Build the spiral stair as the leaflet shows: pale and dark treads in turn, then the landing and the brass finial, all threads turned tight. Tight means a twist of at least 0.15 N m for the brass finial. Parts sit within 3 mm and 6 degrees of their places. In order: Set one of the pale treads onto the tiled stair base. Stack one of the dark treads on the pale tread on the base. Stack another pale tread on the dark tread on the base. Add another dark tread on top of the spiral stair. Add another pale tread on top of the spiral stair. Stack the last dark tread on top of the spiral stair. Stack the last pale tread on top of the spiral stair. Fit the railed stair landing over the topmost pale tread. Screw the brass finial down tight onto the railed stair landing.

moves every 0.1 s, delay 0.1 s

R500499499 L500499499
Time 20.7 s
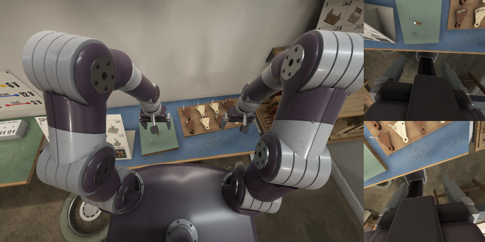C560 R562658330500600500600500500094e556541294 L475655328500600501600500499094e464540290

R500497499 L500497499
R499491499e500491500 L500491499e500491500
R499482498e500483500 L499482499e500483500
R500475499e500477499 L499475499e500477499
R500473499e500476496 L500473498e499476496
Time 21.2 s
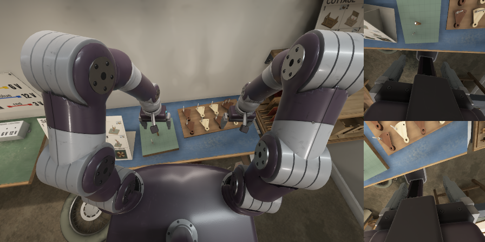C560 R561658330500600500600500500094e556542293 L475654328500600500600500499094e464541289

R499474499e499477497 L500475498e499477497
R499478499e500478500 L500478498e500479500
R500479499e500479501 L499479499e500479501
R500479499e500479500 L499479500e500479501
R500479499e500479500 L500480499e500480501
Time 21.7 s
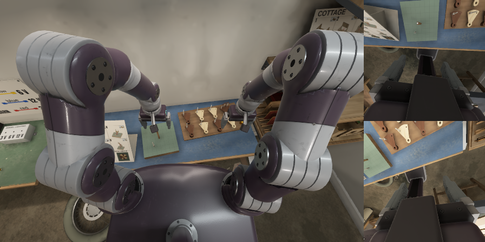C560 R562657330500600500600500500094e555541293 L475653328500600501600500499094e464540288

R500484499e501481504 L500484498e501481504
R500491498e501489505 L500491498e501488505
R499497499
hold
L499499499
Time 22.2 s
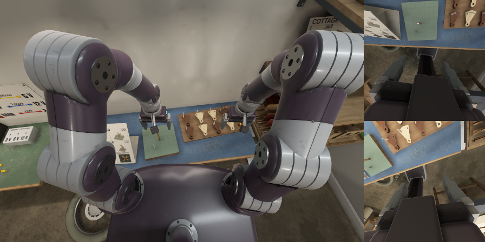C560 R561659330500600500600500500094e556541294 L476655328500600500600500499094e464540290

hold
R500499498
B500499506
B499497518
B499494533
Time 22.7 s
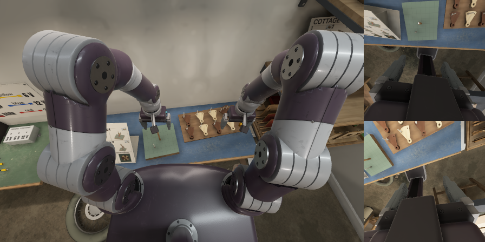C560 R562658330500600500600500500094e556541294 L475655328500600501600500499094e465540290

B499492546
B499490557
B498488566
L500499499 B498487573
B498486577
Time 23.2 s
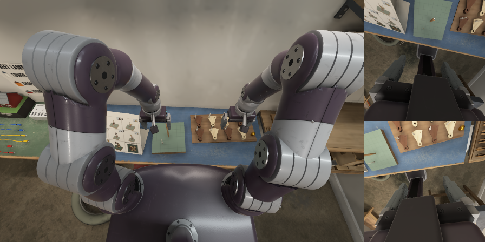C560 R562659330500600500600500500094e556541292 L476655328501600500600499499094e465540291

B498486578
B498486576
B499488570
B499489563
B499491553
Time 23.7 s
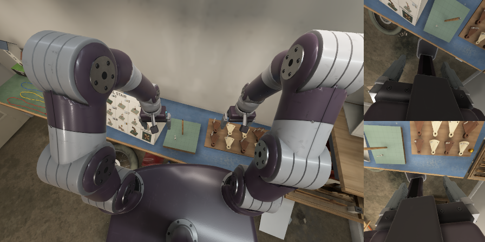C560 R561658330500600500600500500094e556541293 L475655328500600501600500499094e465540291

B499493540
B499495526
B499498512
hold
hold
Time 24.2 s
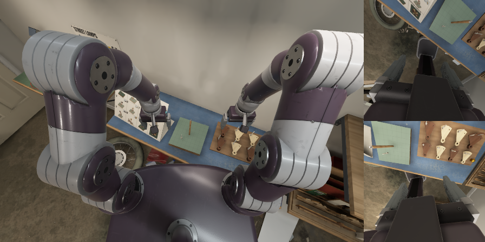C560 R561659330500600500600500500094e555541294 L475655328500600501600500499094e464540290

hold
hold
hold
R506512502500504500460 L494499513503490499460
R513527505500509500460 L487500527506480498460
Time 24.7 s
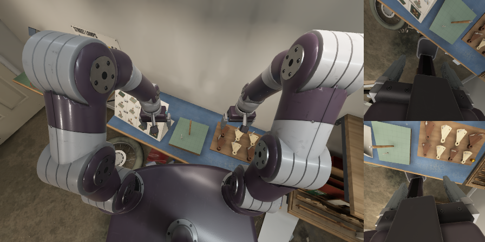C560 R562659331500600500600500499092e556541294 L475655328501600501600499500094e464540290

R519542509500515500460 L483503536509473497460
R524550513500520500470 L484507538511469496460
R527555513500524499500 L486511534513468495460
R527556513501525499500 L488516527514470494486
R527556511501526499500 L491522519514472493500
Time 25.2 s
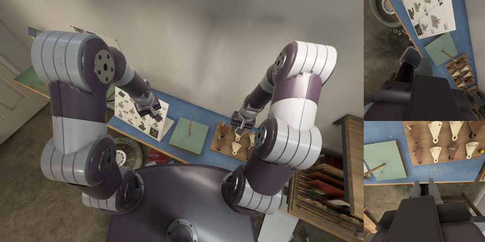C560 R573683336500600499595500468024e565557311 L468658346503598519587488548000e461543296

R527555511501526499500 L493527514513473492500e499518523
R527556512501525499500 L494530512513474491500e500522529
R525555512501521499500 L494533511514475489500
R519547509501514499500 L495535511514476488500
R512538505501509499500 L496536510513476487500
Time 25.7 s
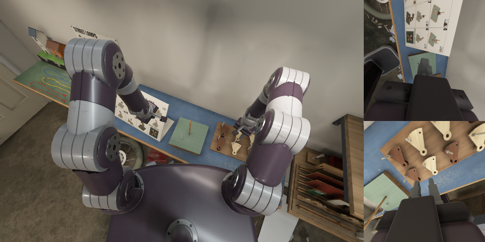C560 R585710342499600499575500434024e578585325 L465672353504592540557465575000e460553309

R505526502 L495537510513476486500
R501517500 L494539509513478486500
R499509499 L494536508511482488500
R499505499 L496530507508486490500
L497519504506492494500
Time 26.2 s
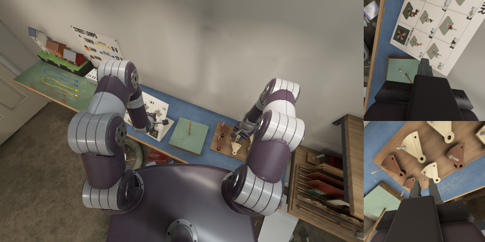C560 R588724343500600499570500428024e581598327 L462693360504579561512439579000e460577323

L498510501503496497500
hold
hold
L500499499501500500500
hold
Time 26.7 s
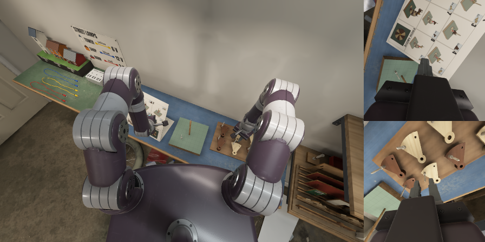C560 R588724343500600500570500428024e581598327 L462698360504577564505436577000e459584325

hold
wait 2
R499498498 L499499498
L498499498
hold
hold
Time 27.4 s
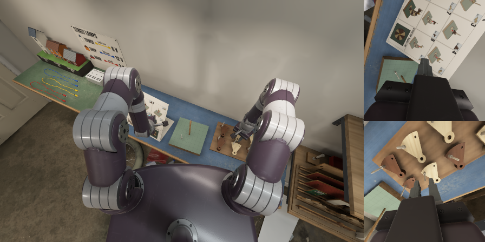C560 R588724343500600500570500428024e581598327 L462698360503577564505436576000e459584325

hold
R499508497501500500500
R498519496
R498528496
R499530499 L500499499
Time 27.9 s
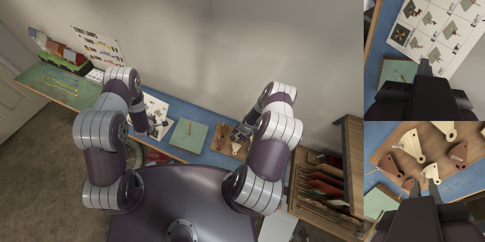C560 R588729342500600500570500428024e581602327 L461698360504577564505436576000e459584325

R500524499
R500515499
R499506499
R499501499
hold
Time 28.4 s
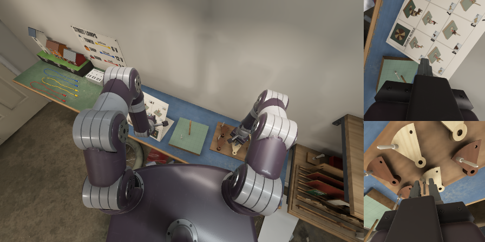C560 R588739342500600500570500428024e581612328 L461698360503577564505436576000e459584325

R499499499500499500476
hold
R500499499500500500500
R500499499
hold
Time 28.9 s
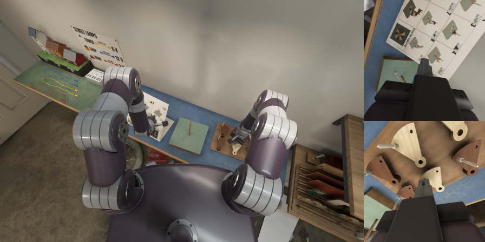C560 R588739342500600500570500429004e581612328 L462698360503577564505436576000e459584325

hold
R499485499
R499469499
R499454499
R498446499500499500500
R491442500500494500500
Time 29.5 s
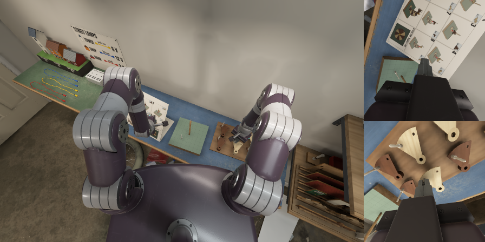C560 R588731342500600501570500429004e581602327 L461698360503577564505436576000e459584325

R482443500499487500500
R469446502499472500500
R460449503499458501500
R456454503499449501500
R457457503499447501500
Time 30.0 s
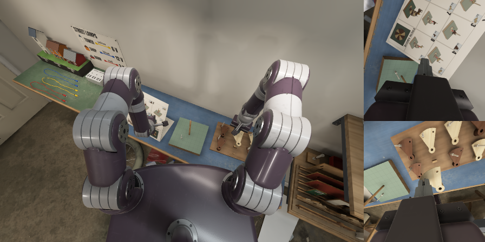C560 R577700344501600501591500460004e570575322 L461698360503577564505436576000e459584325

R459460502499447501500
R460461502499446501500
R460466503500446501500
R459471503500447500500
R457476504499447500500
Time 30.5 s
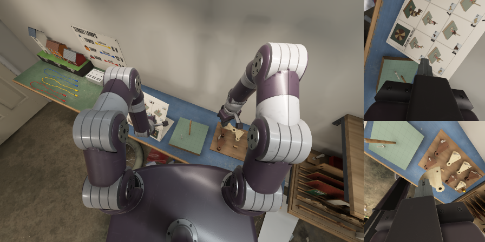C560 R558681345500600501590500543004e554559315 L462698360503577564505436576000e460584325

R454480504499446500500
R449486504499446501500
R445491505500447501500
R441495505500450501500
R442499505500455501500
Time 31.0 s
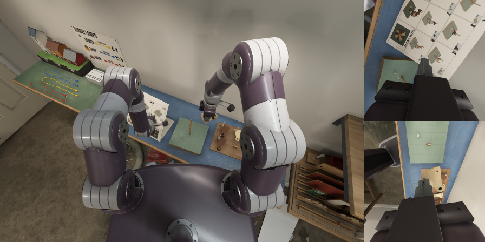C560 R531671348501600500508500600004e539555310 L462698360503577564505436576000e460584325

R453504504500467501500
R469508502500480501500
R484511501500490501500
R495512500
R500509499
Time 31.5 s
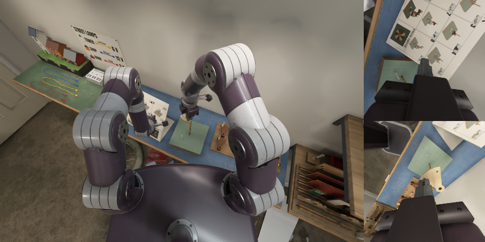C560 R511674350501600500458501591004e527560312 L462698360504577564504436576000e460584325

R501505498
R501501499
hold
R500499499
hold
hold
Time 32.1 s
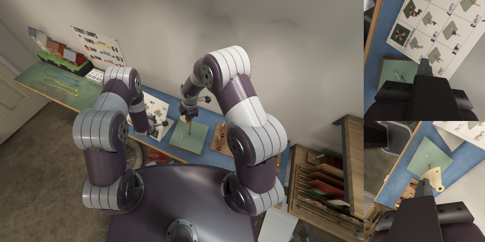C560 R511677350501600500457500590004e526562313 L462698360504577564505436576000e460584325

hold
hold
hold
R502499499
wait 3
R499500492
R499501485500500501500
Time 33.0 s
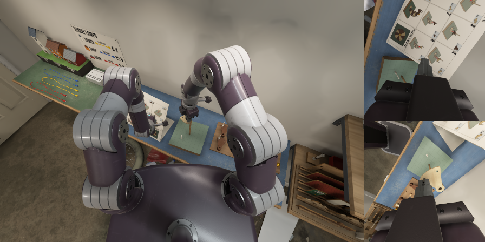C560 R511677350501600500457500590004e527561313 L462698360504577564505436576000e460584325

R499502485
R499504489
R500509494
R500515497
R500517500
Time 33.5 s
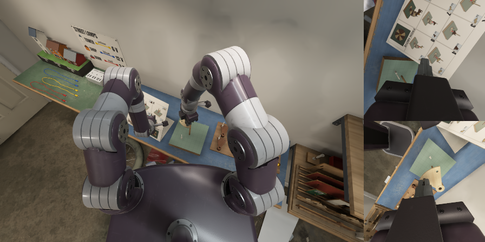C560 R510679345500600500457500590004e526561312 L462698360504577564505436576000e460584326

R500519499
R501527499
R502538500
R502547503 L501500501
R503553503499501500500
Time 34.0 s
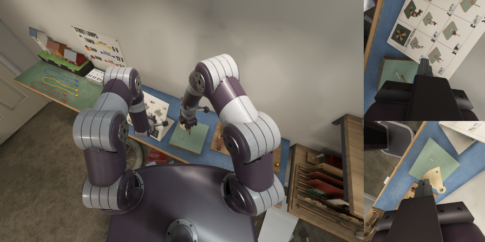C560 R510691346500600501457499590004e523570319 L462697361504576564504435576000e460585327

R502502504499500500500
hold
hold
hold
L501499500
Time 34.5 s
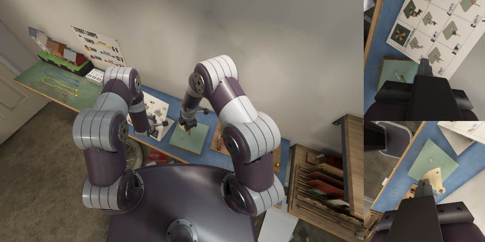C560 R510691345499600502457498590004e523570318 L462698361504577564505436576000e460585326

hold
R502502502
R501501501
R501500501
R501499500
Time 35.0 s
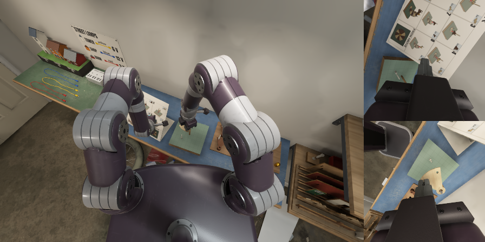C560 R510692345498600502457498590004e523570318 L462697361504577564505436576000e460584326

R501499499
hold
R502497499
R503496500500500498500
R503495500
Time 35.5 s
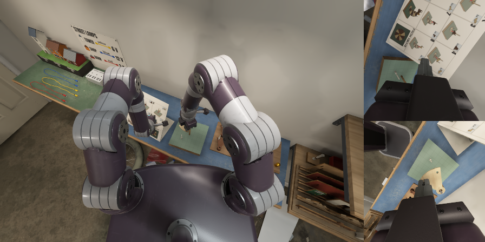C560 R509691344499600502457498590004e523570316 L462698360504577564505436576000e460584325

R502495501501501498500
R502494501
R502494501
hold
R501497501
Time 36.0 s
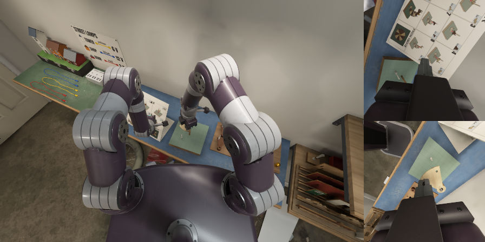C560 R510690344501600501458500591004e523569316 L462697360504577564505436576000e460584325

hold
hold
hold
R501498499500500503500
R501497499499499505500
R500497499500496504500
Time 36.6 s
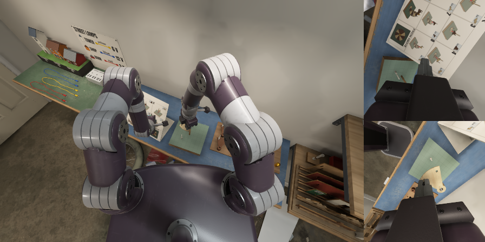C560 R511689344498600500458499591004e524568316 L462698360504577564505436576000e460584325

R499499500500492502500
R499499500500488501500
R499499500500487501500
R500499499501491500500
hold
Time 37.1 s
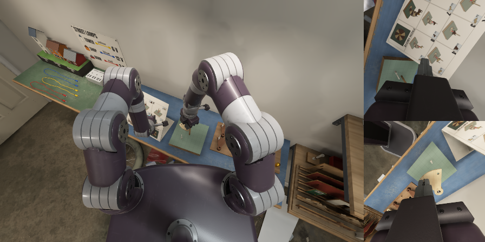C560 R510688345496600498443499582004e525568317 L462698360504577564505436576000e460584325

hold
hold
R500501499
R500503499
R501505499
R501505499
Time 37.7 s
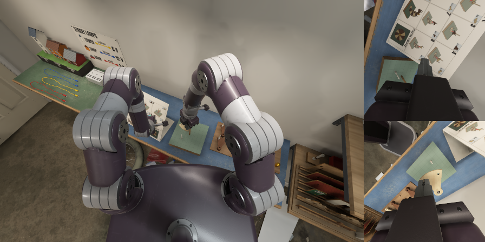C560 R510689345496600499442498582004e525568317 L462698360504577564505436576000e460584325

R500505500
R500505500
R501504499
hold
R501500499
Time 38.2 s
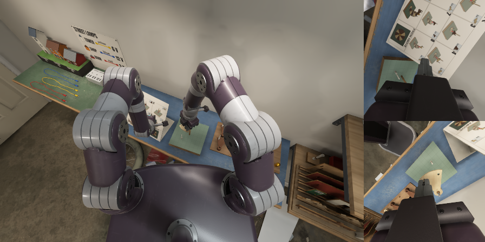C560 R510692345496600499442498582004e525571318 L462698360504577564505436576000e460584325

hold
hold
R500499500499501501500
R500501500498501501500
R500508499
R501516499
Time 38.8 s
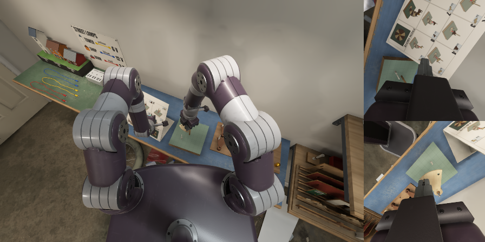C560 R510693345495600497443499582004e525571319 L462698360504577564505436576000e460584325

R500522499
R500525499
R500526499
R501525499
R501525499
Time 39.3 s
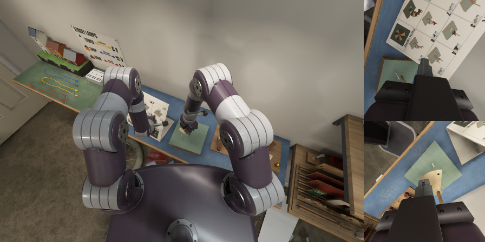C560 R510704345495600497443500582004e523581322 L462698360504577564505436576000e460584325

R501525499
R500524499
R500521499
R500515499
R501509499
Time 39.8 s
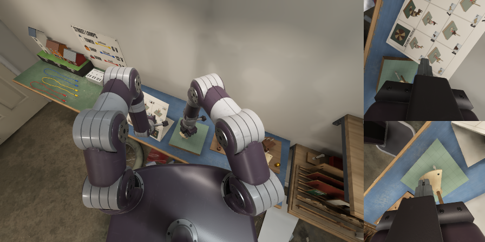C560 R510716344495600497443500582004e522593326 L462698360504577564505436576000e460584325

hold
hold
hold
R501504499
R501509499500499500500
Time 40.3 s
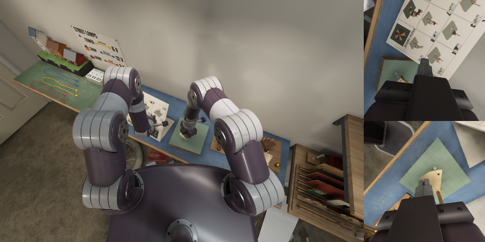C560 R510720345495600497443499582004e522595326 L462698360504577564505436576000e460584325

R501514499
R501517499
R501520499
R501520499
R500515499
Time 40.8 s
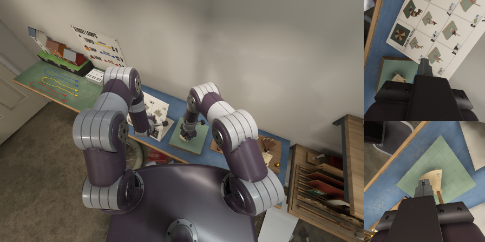C560 R510729344495600497442500582004e521603327 L462698360504577564505436576000e460584325

R500509500
R500504499
hold
hold
hold
R501500500500500500520
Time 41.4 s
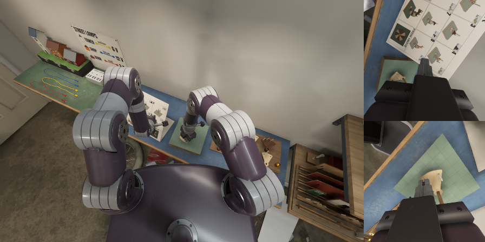C560 R510732345495600497442499582004e521608327 L462698360504577564505436576000e460584325

hold
hold
hold
R500491498
R500478498
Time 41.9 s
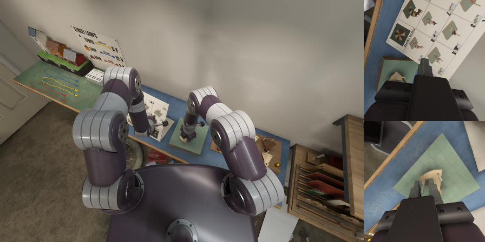C560 R510733345495600497442499582024e521608327 L462698360504577564505436576000e460584325

R500463498 L507503498500505500500
R501451498 L518509498501514499500
R501444499 L525513497501522499500
R501442499 L527514497501527499500
R501441499 L526513497501529499500
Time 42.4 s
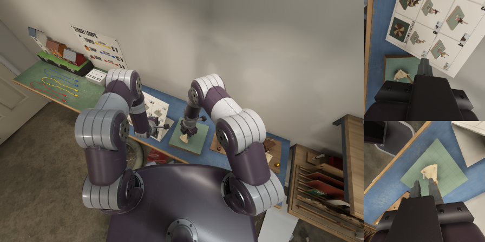C560 R510713345495600498442499582024e522589324 L468701360515576563517435574000e459588326

R501441499 L525512496501529498500
R513449500499505500500 L524512495501529498500
R533463502498514500500 L524512494501529498500
R551480504498525499500 L524512494501529499500
R562495506498534498500 L524512494501529499500
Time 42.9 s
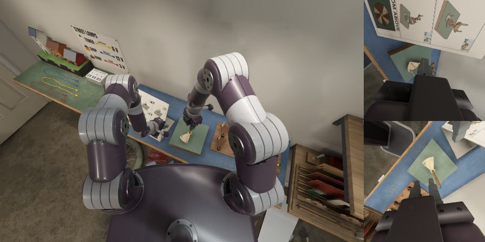C560 R514688345494600498446498584024e531567316 L480708359542575551547434558000e455596330

R566509507499542498500e539505514 L524513495501529498500
R563522506499547497500e538516519 L524515495500529498500
R557534505499549497500e535527522 L524518497500525499500
R549545504499547497500 L524522501501516500500
R543550503500542497500 L523523505501508500500
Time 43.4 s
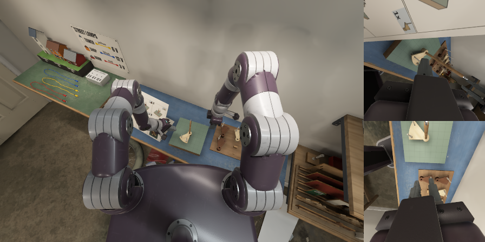C560 R547694349496600499521502598024e550571323 L493717357564573522569432525000e455606334

R539551503500536496500 L521525508
R531547502500528497500 L519525511500501500500
R520540501501517498500 L519526512
R510529499501508498500 L517524511
R504520499 L515521510
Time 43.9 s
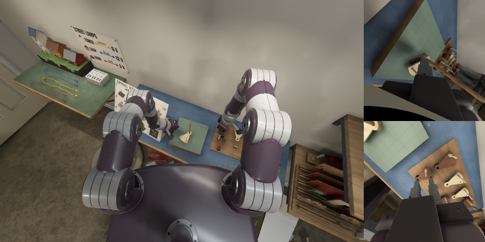C560 R564718351499600500570501571024e561593331 L504730362566573517571432519000e463621334

R500512499 L511515508
R499507499 L507510505
hold
R500501499 L500501500
hold
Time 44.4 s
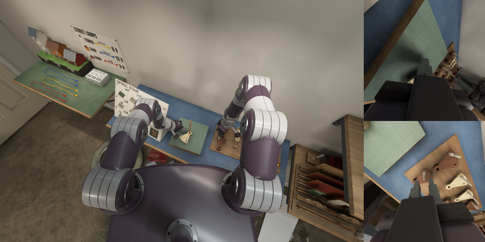C560 R565725351500600500572500570024e562599332 L509738365566573517571432519000e467630333

L500499499
hold
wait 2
R499498499
hold
R499499499
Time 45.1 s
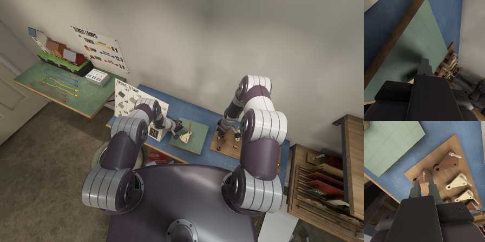C560 R565725351500600500572500570024e562599332 L509738366566573517571432519000e467630333

hold
hold
R499508499 L501501497
R498517500500499500500 L502503496
R498526500 L503503496
R499530500 L502502497
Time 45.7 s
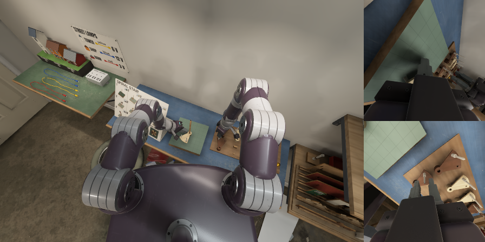C560 R564730351500600500571500570024e562603333 L510739365566573517571432519000e467631333

R500525499 L501501497
R500515499 L500500497
R500506499 L500499498
hold
hold
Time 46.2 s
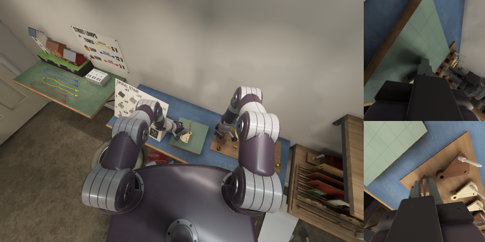C560 R564739351500600500571500570024e562613333 L511739364566573518571432519000e468631332

R499499499501500500476
hold
R500499499500500500500
hold
hold
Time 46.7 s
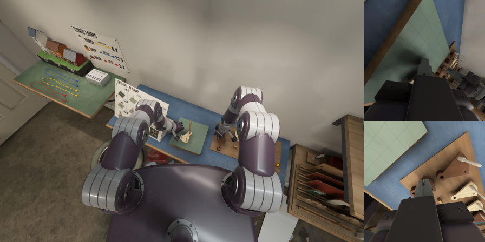C560 R564739351500600501571500570004e562613333 L511739364566573518571432519000e468631332

hold
R499484499
R499469498
R499455498 L500499498
R499448498499501500500
R497443498499505500500
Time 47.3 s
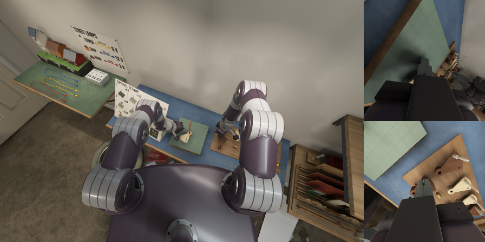C560 R564731351500600501571499570004e561603333 L511739364566573518571432519000e468631332

R494443497499513501500
R491445497499528501500
R488448496499543500500
R487452496499550500500
R487457496499552500500
